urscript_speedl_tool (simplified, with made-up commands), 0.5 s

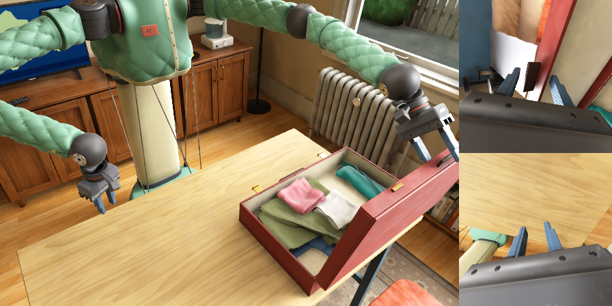R -358 747 674, 0 100 0, -45 0 -90, 33. L 503 501 597, 44 62 -66, -36 79 50, 58. Base. Camera 939, 0 63 78, 100 -1 0

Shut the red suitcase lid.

right: speedl(in_tool([0.000, 0.000, 0.000, 0.00, 0.00, 0.00]), a=5)
right: rq_move(178)
left: speedl(in_tool([-0.001, 0.001, 0.033, 0.00, 0.00, 0.00]), a=5)
left: rq_move(119)
set_base([0.000, 0.000, 0.000])
